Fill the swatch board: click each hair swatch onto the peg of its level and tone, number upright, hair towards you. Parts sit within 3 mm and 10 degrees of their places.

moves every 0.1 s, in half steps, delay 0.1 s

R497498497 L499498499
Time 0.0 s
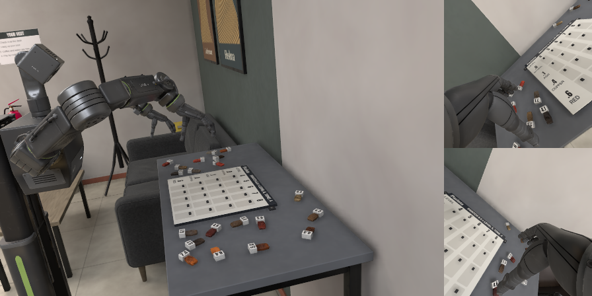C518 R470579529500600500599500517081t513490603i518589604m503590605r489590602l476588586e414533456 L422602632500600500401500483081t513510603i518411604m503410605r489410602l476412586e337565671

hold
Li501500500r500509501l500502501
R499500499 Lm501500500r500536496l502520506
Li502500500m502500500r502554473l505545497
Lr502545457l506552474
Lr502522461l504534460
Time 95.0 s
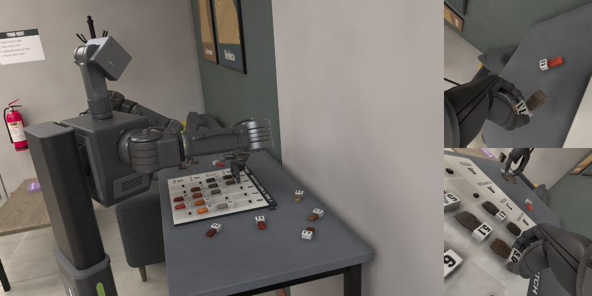C518 R499646588500600500479500598022t512520604i519555605m505555605r491536547l482535543e515575496 L446638638499600500477500403022t512481604i520446605m507447605r492466549l482467544e373561628

hold
Rt501516496i499493498m499492497 L502498493500504500500t504470489i498512496m497515493
R499500496t499500500i499500500m499500500 L506498483499514499500t504472490r500499499l500499499
Rt500499500i500501500m500501500 L513498469497526500500t504473491i498511497m498514494
R499502496t500499500i500502500m500502500 L519498456496538501500t504474491m500513494r500499499
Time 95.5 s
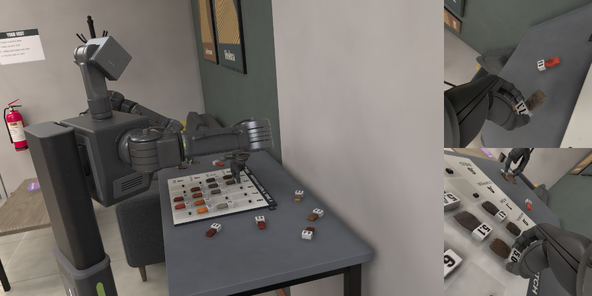C518 R499646588500600500479500598025t512518605i519556605m506556605r491536547l482535543e515575496 L447638636500600500473500404022t513481604i520446605m504447605r492465547l482466543e373561628

R500496497t500499500i500502500m500502500 L527500440494552503500t503475492m501512495l500499500e499508501
R499484499t500498500i500502500m500502500 L536500427493566504500t502475492i499512496e497514503
R498470491500498500500t500493500i500509500m500509500r500500501l500500502 L541498417493576504500t501476493e504510502
R494464478500494500500t500489500i500514500m500514500r500498505l500499503 L541498411494580503500e516498499
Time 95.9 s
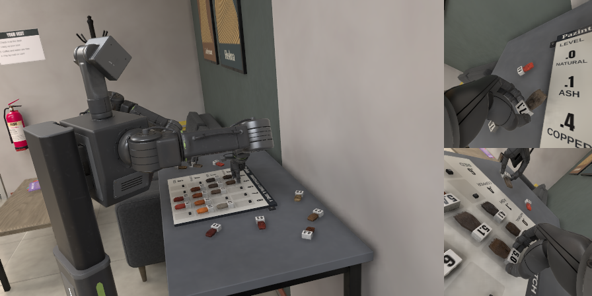C518 R499645588500600500479500598029t512517605i519559605m506559605r491536547l482535543e515575496 L452638626497600497445496417023t514481604i520445605m505447606r492464547l481465543e373561628

R489464461500490500500i501511500m500512500r500499504l500498505 L542498410496582504500
R484468441500486500500 L543498407496582504500
R480476421500480500500t500498500r500498503l500500503 L545498407496582504500
R475482404500476500500i500501500r500498503l501500501e515490421 L545498407496582504500
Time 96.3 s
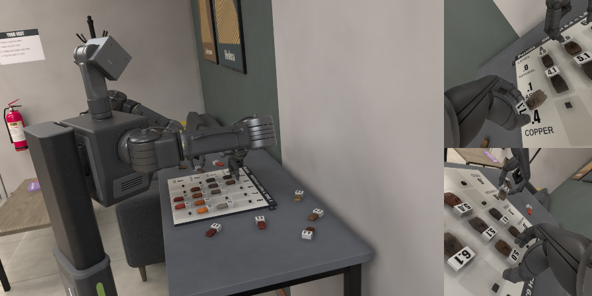C518 R497640581500600500473500596051t512507605i520571605m506571605r491535552l482533548e517572491 L459638612492600497413492451023t514482605i520446605m506447606r492464547l481465543e376561627

R471490391500472500500r500499503l501500501e513494413 L544498409497582503500
R470494384499470501500l500500501e507496407 L543498407499584501500t500476493i499510497e564490487
R467498381499468501500l500500501 L543500407500582500500e566500486
R467498381499468501500r500501501l500500501 L543500407499582499500e569502483
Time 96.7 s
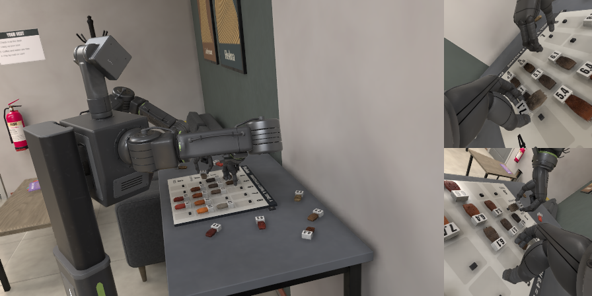C518 R493638563501600501458500591052t512507605i520571605m506572605r492533555l482533549e519570476 L466638597489599500401489497023t513482605i520446605m506447606r492464547l481465543e386558626

R467500381499468501500 L541498408499582499500
R467500381499470501500 L541498408497582497500
R469500382499470501500 L541498408496582496500
R466500382499468501500 L541498408497582494500
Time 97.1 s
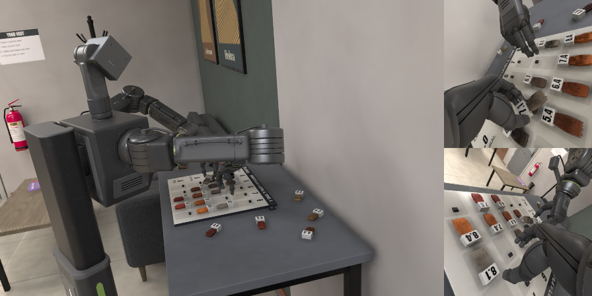C518 R488638544500600501443500582052t512507605i520571605m506572605r492534555l482533550e518571459 L473638582490599504410490543023t512482605i520446605m506447606r492464547l481465543e397558623

R466500382497468500500 L540500410495582494500
R466502382497468500500 L541502411495582494500
R469504385499470501500 L538504414492580494500t503476493
R470508392499472501500 L536506418492576494500
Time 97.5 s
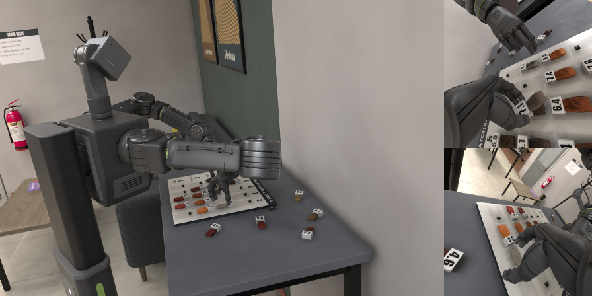C518 R483638524501600500429500570052t512507605i520571605m506572605r492534555l482533550e513573442 L481638567495600505440493579023t512482605i520446605m506447606r492464547l481465543e409565619

R472514404499474501500 L530510426492568494500e564560455
R475520420499478501500 L525516439493558495500e560546453
R480520440499482501500 L518518454494544497500e547536460
R486520458497488500500 L513516469494530497500
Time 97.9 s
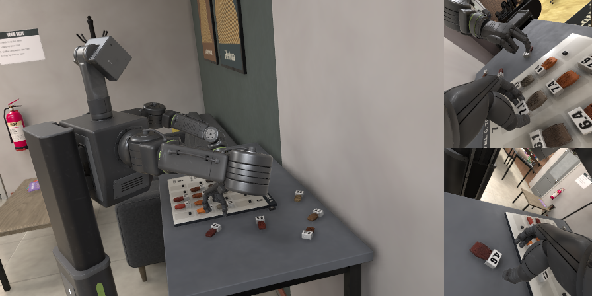C518 R479641509500600501420500560052t512507605i520571605m506572605r492534555l482533550e505574428 L486641555499600502474498596023t512482605i520446605m506447606r492464547l481465543e419576612

R491514476 L506512483496518498500
hold
R496502496500498500500
hold
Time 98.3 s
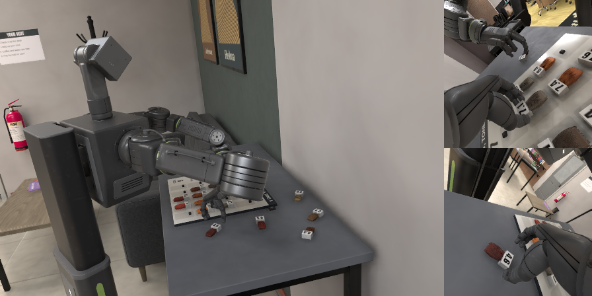C518 R478643505500600500417500556052t512507605i520571605m506572605r492534555l482533550e502575425 L488643551499600500484500599023t512482605i520446605m506447606r492464547l481465543e424580608

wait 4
R496500501 L496500501
hold
L496500501
R497498503
hold
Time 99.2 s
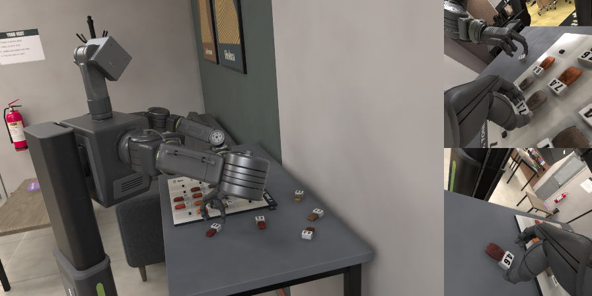C518 R477643505500600500417500556052t512507605i520571605m506572605r492534555l482533550e502575425 L488643552500600500484500599023t512482605i520446605m506447606r492464547l481465543e424580608

hold
hold
R497508500t500502500i500497500m500497500 L496500501500502500500t504472491i498512496m499514494
R497518500t500505500i500494500m500495500 L496500501500504500500t505469489i497514495m499515493
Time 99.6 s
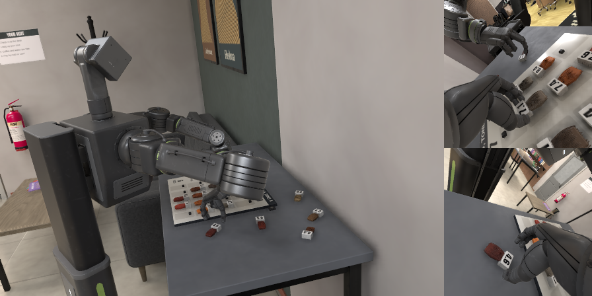C518 R477643505500600500417500556052t512507605i520571605m506572605r492534555l482533550e502575425 L488643552500600500484500599023t512482605i520446605m506447606r492464547l481465543e423580608

R497526500 L496502501t505468488
R497528500t500504500i500495500m500495500 L496504501t504468488
R497524500t500504500i500495500m500495500 L496508501500502500500i498515494m498516492
R497518500t500504500i500495500m500495500 L496510501
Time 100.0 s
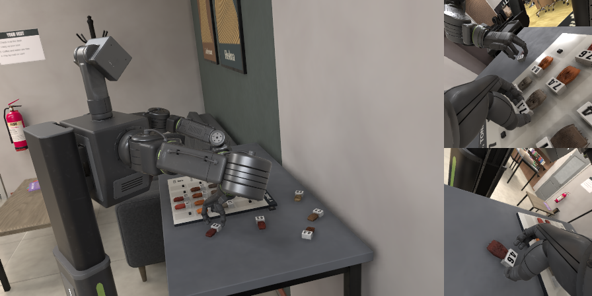C518 R477647505500600500417500556041t512511605i520565605m506566605r492534555l482533550e503575426 L488644552499600500486500599022t514481605i519446605m506447606r492464547l481465543e424580608

R497510500t500504500i500496500m500495500 L497514500
Rt500504500i500496500m500495500 L496518498t501468487m501514493
Rt500505500i500496500m500495500 L496522498
Rt500505500i500496500m500495500 L497528500
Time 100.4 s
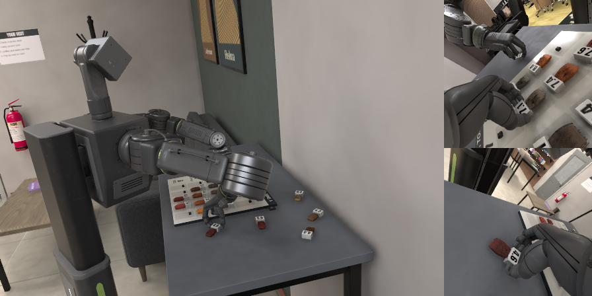C518 R477649505500600500417500556031t512516605i520560605m506560605r492534555l482533550e504576427 L487646552499600500487500599022t514481605i519446605m504448605r492464547l481465543e424582607

Rt500505500i500496500m500495500 L497530500
Rt500501500i500496500m500495500 L496534501
Rt500502499i499500500m500499499
R501498501t501515496i499495498m499494497r500500499l500500499
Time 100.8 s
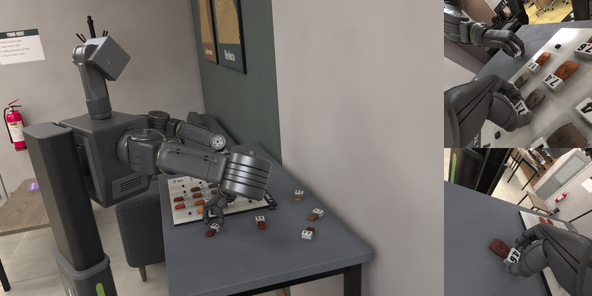C518 R477649505500600500417500556025t512518605i520556605m506556606r492534555l482533550e504576427 L488648551500600500486500599022t513482604i519447604m505449604r492464547l481465543e424584607

R500488503t503527491i499491497m499490495r500500497l500500498 L496520504
R500476503t503532488i499486496m499485494l501500498 L496512504
R499460501i498486495l501501498 L496502504
R499450501i498485495r500500498l501501498 L496496504
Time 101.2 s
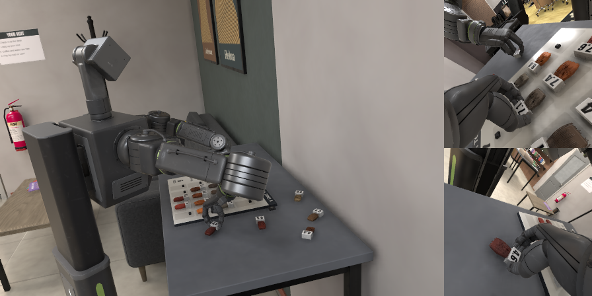C518 R477647505500600500417500556022t513521604i520556605m505556605r492534553l482533548e504576426 L488647552500600500486500599022t513482604i519447604m505449604r492464547l481465543e424584607

R497448500m499485493r500500498 L496492501
R497456500r500500498l500500498 L496492501
R497470500 L496492501
Rr500500498l500500498
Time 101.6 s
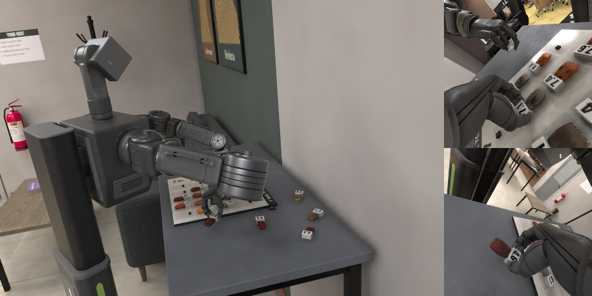C518 R477639505500600500417500556022t512521604i520556605m505556605r492534551l482534546e501574424 L488647552499600500486500599022t514482604i519446605m505448605r492464547l481465543e424583607

Lt502468489m499515493
hold
Rr500501498l500501498
hold
R494500505t503527490i498487496m500486494 L496496501t501483496i500508498m500508497
R491500514t502526491m500487495r500501499 L496500501t500500499i500501500m500501500
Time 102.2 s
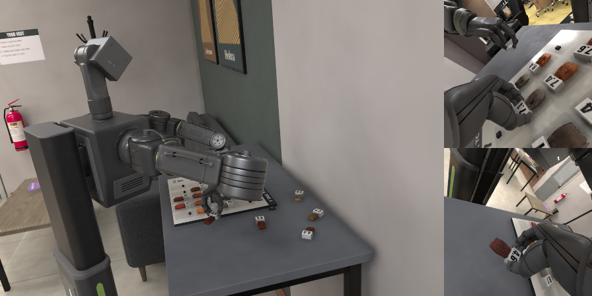C518 R478638505500600500417500556022t512521604i520556605m505556605r492535548l482535543e501574423 L488646552499600500486500599022t514481605i519446605m505447605r492464547l481465543e423583607

R485500528500502500500t502525491i499488496m499488495e524494532 L496502501t500501500i500499500m500499500e501498499
R480498540500504500500t502524492 Lt500501500i499499500m500499500e503496497
R475498553500506500500t502523492i499489497r499501500 L496494501t500501500i500498500m500498500
R470500565500508500500 L497482500t500502500i500498500m500498500
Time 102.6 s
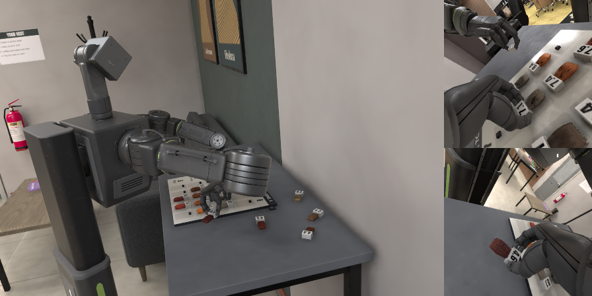C518 R476638509500600500418500557022t512521604i520556605m505556605r492535547l482535543e504573428 L487646552499600500486500599027t513484605i519444605m505446606r492464547l481465543e423583607

R467500576500510500500t502523493m500489496 L495472507500496500500t500506500i501491500m500489499r500500502l501502502
R464498582501510499500 L495464521500488500500t500510500i501485500m500484499r500501503l500501502
R462498583501512499500 L494466541500476500500i501487500r500501506l500502505
R461498585501514499500e536496605 L490470560500462500500t499505500m501492500r500501505l500501503
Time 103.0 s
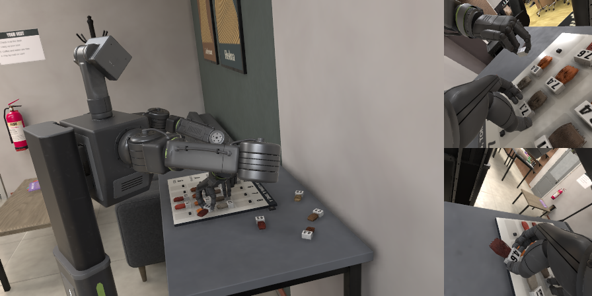C518 R471638520500600499420500561023t512521604i519556605m505556605r491536547l482535543e512573441 L487643553499600500484500599040t513489605i519436605m505436605r492465549l482466544e422580609

R461498585501516501500e529496606 L489476583500448497500i500498500l500500501e438470548
R462498583501516501500t501522493 L484484604499436499500l501500501e424464553
R462498583501516501500 L483488618500428500500t500499500r500500502
R462498583501518499500 L483494627500424500500l500500501
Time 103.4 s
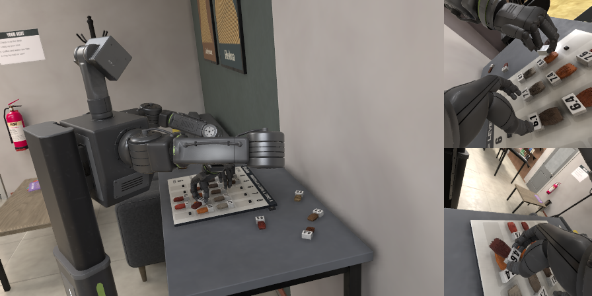C518 R465638534500600499426500567023t512521604i519556605m505556605r491536547l482535543e518573459 L486639566500600500458500591053t513494605i520428605m505428605r492466553l482466547e413575616

R462498583501520499500 L483496627500424500500l500500501
R464500582501522499500 L481498628500422500500l500500501
R464500582503522500500 L483498627500422500500e441464521
R464500582503524500500 L483498627501422499500l500500501e451458515
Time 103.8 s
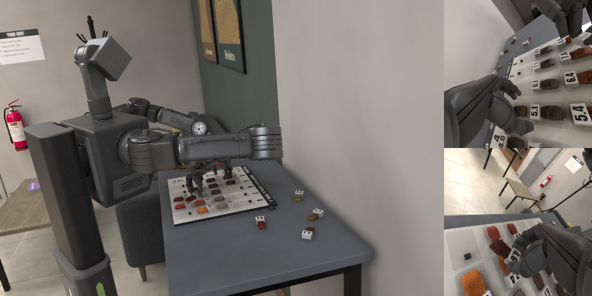C518 R460638548500600499433501575022t512521604i519556605m505556605r491536547l482535543e519574475 L484638587500600500423500564052t513493605i520428605m506428605r492466555l482467548e400570623

R464498582503524500500 L484498628501422499500l500500501e460458509
R464498582501526499500 L484498628501422499500
R464498582500526500500 L486498627500422500500e470482506
R465498583500528500500 L484498625501422501500e473496506
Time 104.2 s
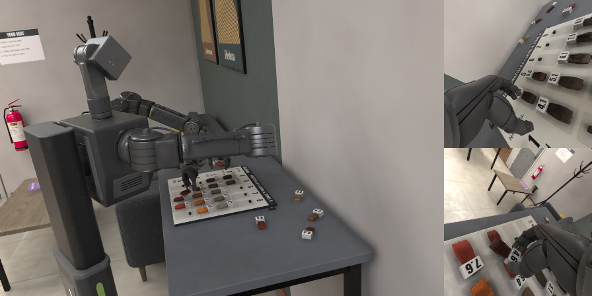C518 R454638562500600499444501583022t512521604i519556605m505556605r491536547l482535543e517577490 L481638609500600499403500524052t513493605i520428605m506428605r492466555l482467549e392563625

R466500582503530500500 L483500627501422501500e484500504
R466502582503532500500 L484500628503422500500e491504502
R467504579503532500500 L486502624503424500500e503506500
R468506575501530499500 L487506617503426500500
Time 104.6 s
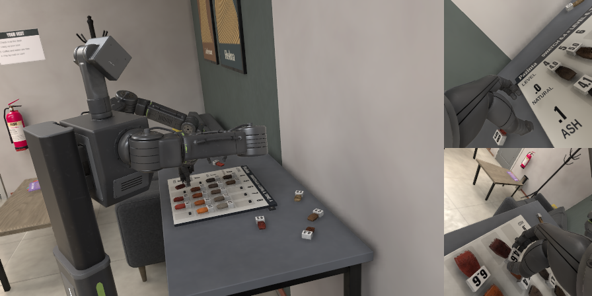C518 R448638576500600499458501591022t512521604i519556605m505556605r491536547l482535543e511581504 L479638630500600499402500479052t513493605i520428605m506428605r492466555l482467550e388562626

R473512565501528499500 L488514603503434500500
R476516554501524499500 L489518586503446500500
R484518539501518499500 L491520565503458500500
R489518526503512500500 L495518542501472501500
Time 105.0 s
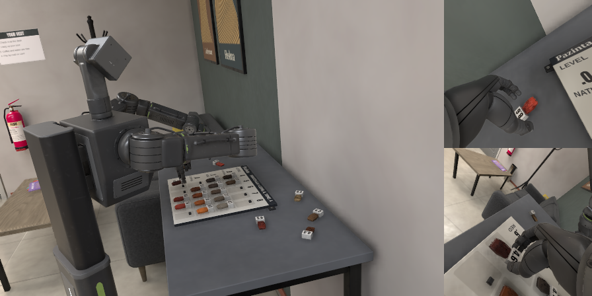C518 R443640588500600499473501596022t512521604i519556605m505556605r491536547l482535543e504585515 L477640649500600499418500443052t513493605i520428605m506428605r492466555l482467550e389564626

R494512514503508500500 L499514523501482501500
R497506506 L501506510
R500502500500502500500 L500502503
hold
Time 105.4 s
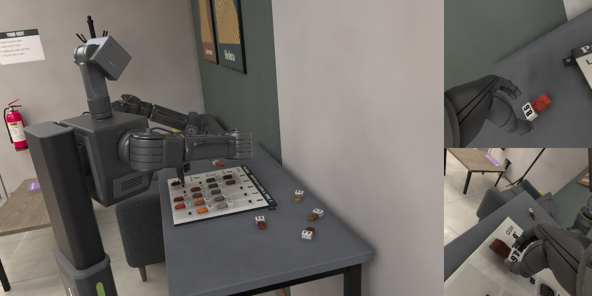C518 R442643592500600500479500598022t512521604i519556605m505556605r491536547l482535543e501588518 L476643655500600500426500433052t513493605i520428605m506428605r492466555l482467550e391567626

Rt503521493m499488495
hold
hold
hold
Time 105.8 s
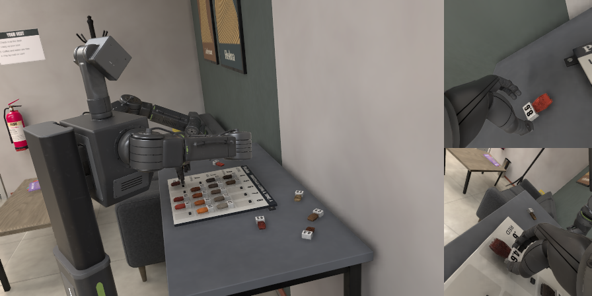C518 R442643592500600500479500598022t512521604i519556605m505556605r491536547l482535543e501588518 L476643655500600500426500433052t513493605i520428605m506428605r492466555l482467550e391567626

L500498494
R500498494 L502496493
L502496493
hold
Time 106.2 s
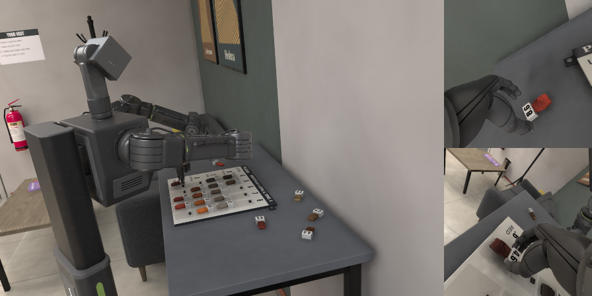C518 R442643592500600500479500598022t512521604i519556605m505556605r491536547l482535543e501588518 L476643655500600500426500433052t513493605i520428605m506428605r492466555l482467550e391567626

hold
hold
R500500497t502525491i499488496m500487495 L499508496t500497500i500503500m500504500
R501502499500498500500t502529489i499486495m500486494 L499518496t500496500i500505500m500505500
R501504499i499485495 L499526496m500505500
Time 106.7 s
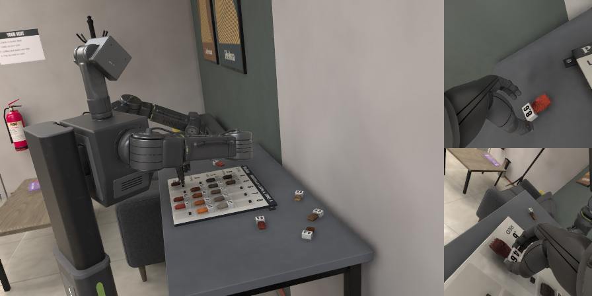C518 R442643592500600500479500598022t512521604i519556605m505556605r491536547l482535543e502588518 L476643655500600500426500433051t513493605i520429605m506429605r492466555l482467550e392567626

R501506499t503529488m500485493 L500528497t500496500i500505500m500505500
R500508497 L500524497t500496500i500505500m500505500
R499510499 L500518497t500496500i500505500m500505500
R497514497 Lt500496500i500505500m500505500
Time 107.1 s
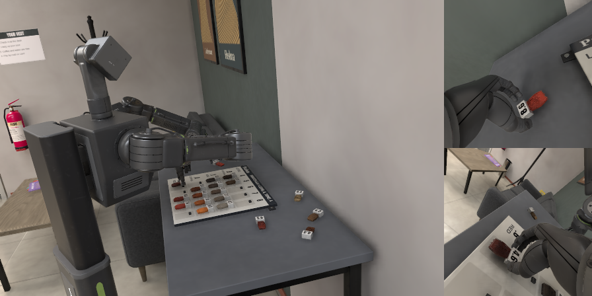C518 R442644592500600499478501598022t512521604i521555605m507556605r491536547l482535543e502589518 L476648655500600500426500433040t513488605i520435605m506436605r492466555l482467550e393570625

R499518496 Lt500496500i500505500m500505500
R499522496e497508500 Lt500495500i500505500m500505500
R500526497 Lt500495500i500505500m500505500
R500532497 Lt500495500i500506500m500505500
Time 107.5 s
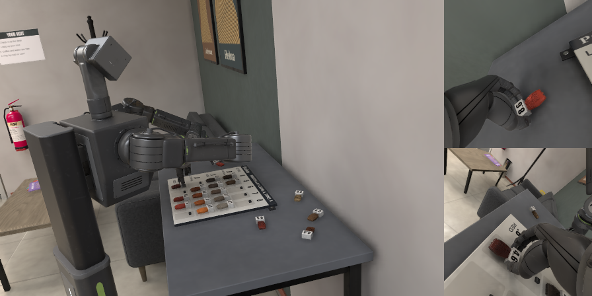C518 R442646592500600500478500598022t511521604i521555605m507555605r491536547l482535543e501590518 L476649655500600500426500433029t513483605i520441606m505442605r492466555l482467550e393571625

R500536497t505530488m498486494 L499500499t500499500i500506500m500505500
Lt500492498i500503499m500503499
L500500500t502479494i499508497m499507496r500500498l501500499
R502522496 L501490501t503468488i498512495m499512494l501500498
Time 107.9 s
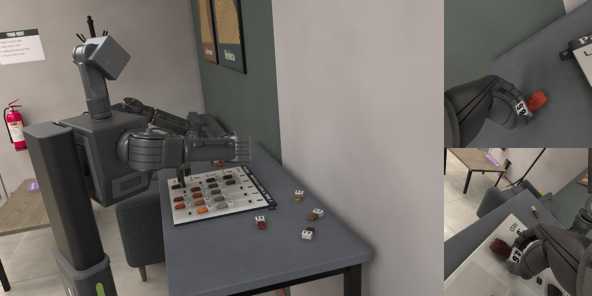C518 R442648592500600501478499598022t511520604i521554604m506554603r491536547l482535543e501591518 L476649654500600500426500433025t513483605i520445606m506445606r492466555l482467550e393571625

R502514496 L501478501t503468487i498515494m499514493r500500498e499482499
R502504496 L500460500t503469488i498516495m499515494r500500498l500500498
R502498496 L499448499i498516494r500500498l500500498
R502494496 L499446499r500500498
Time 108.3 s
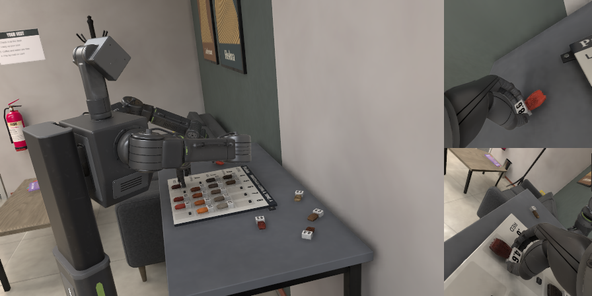C518 R442647592500600500478500598022t511520604i521554604m506554604r491536547l482535543e501591518 L476647654500600500426500433022t513479604i520444605m505445605r492466553l482467548e393569625

R502494496 L500454497m500515493r500500498l500500498
R500494497 L500470497
L500482497r500500498l500499498
hold
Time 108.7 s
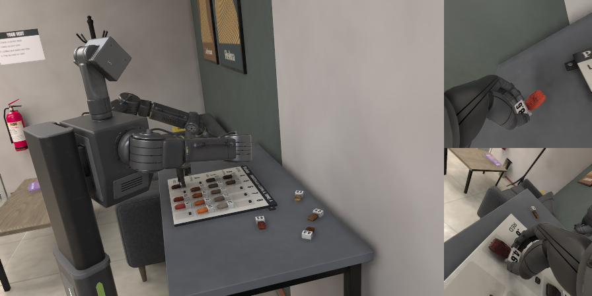C518 R442647592500600500478500598022t512520604i521554605m506555604r491536547l482535543e501590518 L476639655500600500426500433022t513480604i519445605m504445605r492466550l482467545e391565626

Lr500500498l500499498
L499498496
hold
R500498497t502516496i498493498m499492497 Lt503471489i499515495m500513494r500499499l500499499
R500500497t500501500i500499500m500499500 Lt502473490i499514496m500513495
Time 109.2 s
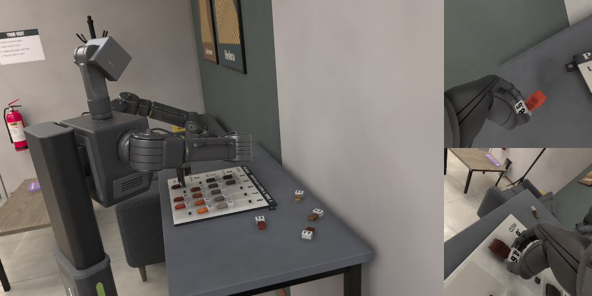C518 R442647592500600500478500598022t512520604i521554605m506555604r491536547l482535543e501590518 L476638655500600500426500433022t513480604i519445605m505445605r492466548l482466543e390564626

R500502497t500499500i500501500m500501500 Lt502474491i499513496m500512495
Rt500499500i501502500m500502500 Lt502475491r499499499
R500496494t500499500i500502500m500502500 L499498487500504500500t502475492i498512496
R499482496t500498500i500503500m500503500 L496498471500512500500t502476492m499512495
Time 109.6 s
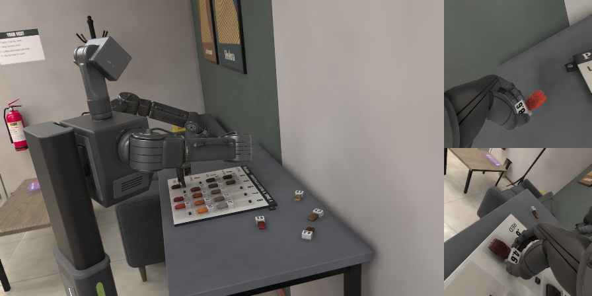C518 R442647592500600500478500598026t511518604i521556605m506557605r491536547l482535543e501590518 L476638655500600500426500433022t513480604i521445605m505445605r492465547l482465542e390564626

R505470490500496500500t501493500i500509500m500509500r500498502l500499503 L491498449500524500500r500499500
R515464478500490500500t501489500i499514500m499514500r500499503e522466483 L487498423500536500500e474488504
R532466460500482500500t501491500m499511500r500498506l500498505 L482498394500550500500e469484504
R549470441500474500500l500499502 L478498369500564500500e460498507
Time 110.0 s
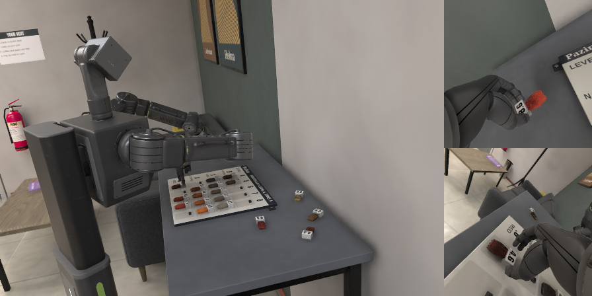C518 R443643591500600500476500597040t512512604i521564605m506565605r491535549l482534545e503588517 L475638648500600500419500442023t513480604i520445605m505445605r491464547l482465542e387563626

R567476422500464500500r500500503 L474500350500572500500e460508507
R582482403500456500500r500500502l501500501 L472500342500576500500
R593488391500448500500 L472498339500578500500
R599492383499446501500r500500502 L471498337499580501500
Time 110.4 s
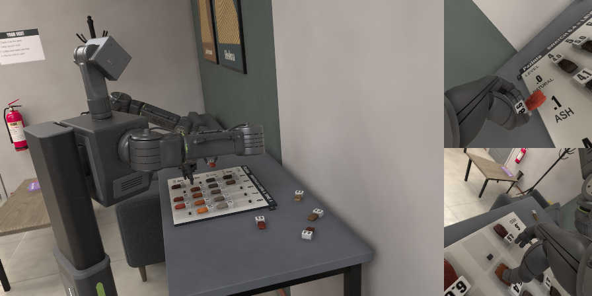C518 R453639580501600500459500591052t512507604i520571605m505571605r491534554l481533547e512580504 L471638625500600501403500476023t513480604i520445605m505445605r492464547l482465542e381563627

R600496381499444501500l500500501 L471500337497580500500e511484498
R600498381500444503500l500500501 L469500339497580500500t502477492m500511495e531480493
R599498383501444501500l500500501 L471500340499578501500e546482491
R599498383500444500500l500500501 L471500340499578501500e557486488
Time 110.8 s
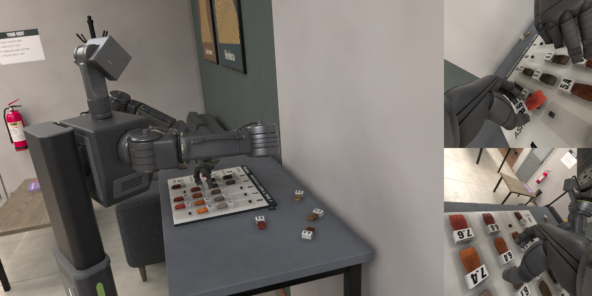C518 R469638561501600500432501574052t512506604i520571605m505571605r491534555l482533549e518575481 L467638599500600501402500521023t513480604i520445605m505445605r492464547l482465542e381561627

R600498381499442501500 L472500339499578501500e570490485
R600500381499442501500l501500501 L469500339499580501500e577496481
R600500381499442501500 L469502339499580501500e586500476
R600502381499442501500 L469502339497580500500e598504468
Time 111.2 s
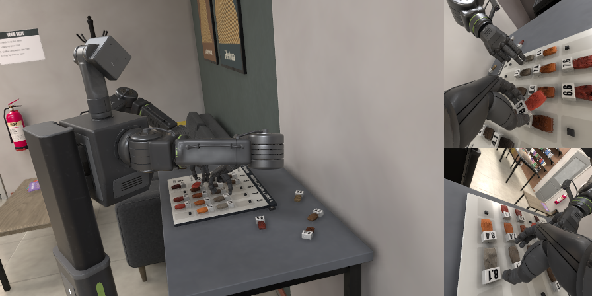C518 R486638541500600501412500548052t512506604i520571605m505571605r491534555l482533549e518576461 L462638573500600501421499562023t513480604i520445605m506445605r492464547l482465542e391559625

R599504386497444500500 L470504343497576500500e604514460
R593508391497446500500e492482464 L472508350497572500500
R580514403497452500500e494480476 L474512367499564501500
R567516420497460500500e499474490 L477516388499554501500t503477493
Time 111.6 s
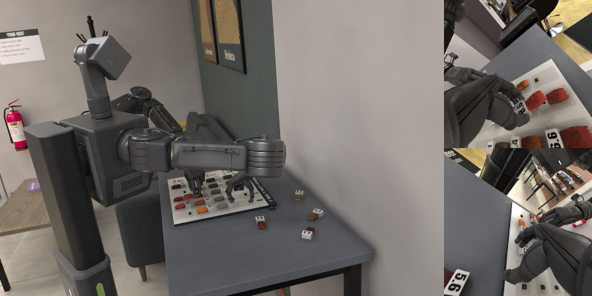C518 R503639522500600501402500518052t512506604i520571605m505571605r491534556l482533550e516575451 L458639547500600501455499589023t513480604i520445605m506445605r492464547l482465542e407560619

R551518440497470500500e501476499 L483518416499542499500
R535518458499480499500e504482504 L486518443499528499500
R520514474499488499500e503490506 L490512466499518499500
R509506486e503494506 L492506483
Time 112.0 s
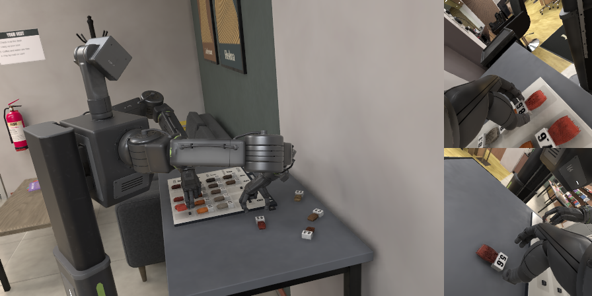C518 R513642511499600501400499499052t512506604i520571605m505571605r491534556l482533550e515571449 L455642531500600501481499598023t513480604i520445605m506445605r492464547l482465542e419565612

hold
R499500499499498499500
R497500500
hold
